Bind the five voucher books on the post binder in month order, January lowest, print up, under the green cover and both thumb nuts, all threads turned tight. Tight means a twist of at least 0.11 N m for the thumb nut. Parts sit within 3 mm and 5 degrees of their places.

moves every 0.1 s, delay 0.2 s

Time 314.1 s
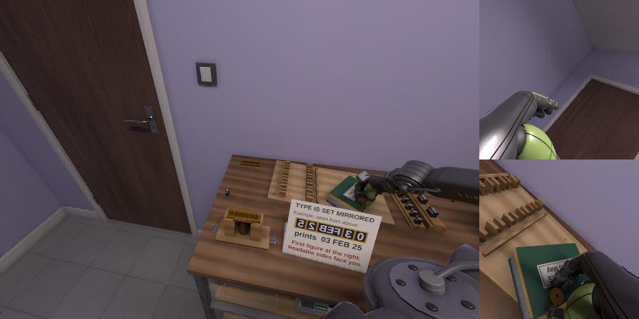C536 R603625366500600500516499599024t516527624i523566625m507567625r490540565l479539559e616542277 L373520247515488598592539491096t515512623i521394624m504394625r487393622l472396602e391613197 E467536

R500491500t500499500i500505501
R499489501t501502500i499500500
R499492500t501503500i499498500
R499495500i500497499m500499500
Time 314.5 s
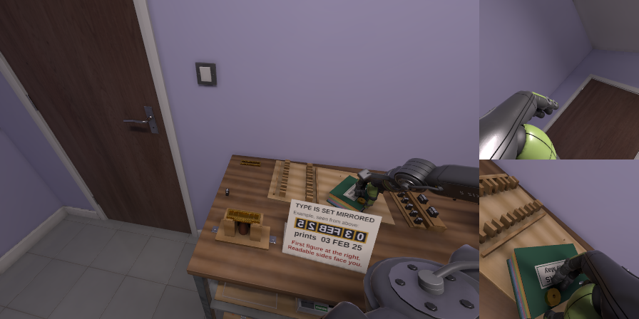C536 R603623365500600500517500599036t514520625i524572626m506570626r490540566l479539560e615541276 L373520247515488598592539491096t515512623i521394624m504394625r487393622l472396602e391613196 E467536

hold
hold
hold
R500504501t501504499i500499500m500499500
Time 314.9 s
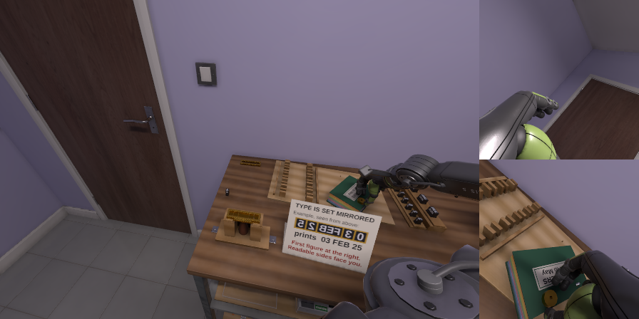C536 R603621365500600500517500599032t515523625i524570625m506570625r490540566l479539560e615541275 L373520247515488598592539491096t515512623i521394624m504394625r487393622l472396602e391613196 E467536

R499509501t501509498i499497499m500497499r500500498l500500498
R499510501t500504499i500499500m500499499r499500500l501500500
R500508500t500499500i500499500m501500500r500500501
R499504500t500497501r500500501l500500501
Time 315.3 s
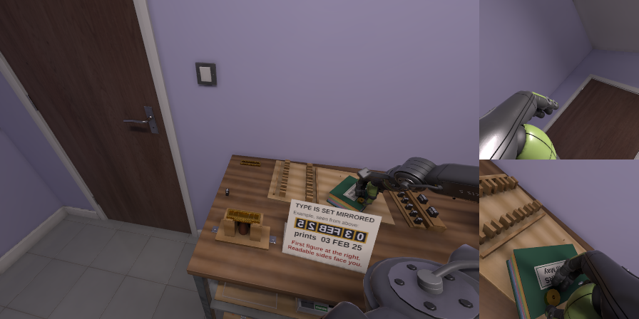C536 R603624366500600500517500599026t515528624i524568625m506568625r490540565l478539559e615541276 L373520247515488598592539491096t515512623i521394624m504394625r487393622l472396602e391613196 E467536

hold
R499502500t500498501
Ri500501501
Rt500504500i500497500m500495500
Rt500505500i500496500
Rt500501500i500495500
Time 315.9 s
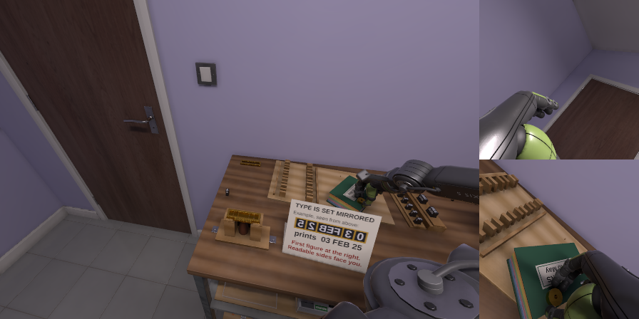C536 R603625366500600500517500599027t515526624i524568625m507568625r490540566l478539560e616542277 L373520247515488598592539491096t515512623i521394624m504394625r487393622l472396602e391613197 E467536

R500502500500501499500i500495500m500497500
R500502501500505499500t502515496i499495499m499494498r500500499l501500499
R499502500499520500500t504529490i498489496m499489495r500500497l501500497e502514502
R499502500500536500500t504533487i498488495m499488494
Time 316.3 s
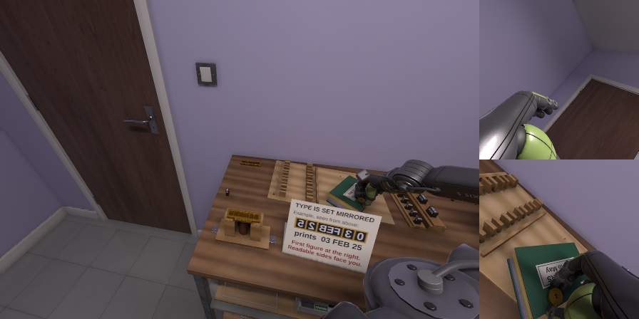C536 R603625366500600500518500598021t514527625i524563625m507563625r490540566l478539560e616542277 L373520247515488598592539491096t515512623i521394624m504394625r487393622l472396602e391613197 E467536

R499501502501547499500t505530488i498487495m499487494r500500497
R499500502500553499500t506527490i498488496m500488495r500500497l501500497e494517534
R499500502500555499500t507525491m500489495
R499500502500555499500t506523492i498490497m500490496r500500497
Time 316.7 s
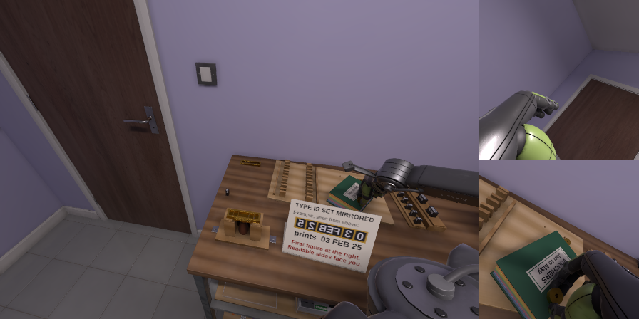C536 R603625366499600500561500580015t512532624i524562625m506561624r490540563l479539557e616547282 L373520247515488598592539491096t515512623i521394624m504394625r487393622l472396602e391613197 E467536

R499500501500555499500t506521493i499491497m499492497r500500497l500500498
R499500501500555498500t506518495i499494498m499493498l500500498
R499500501499555499500t506516495m500494497r500501497l500501498
R499500500500555499500t506513496i499494498m500494497
